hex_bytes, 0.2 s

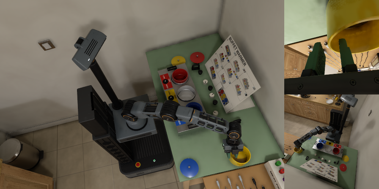R 284 1294 308, 2 91 -42, 100 0 5, 28. Base. Camera 2240, -15 86 49, 98 17 0

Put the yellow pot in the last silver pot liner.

8357F8879800800800CEC800800800
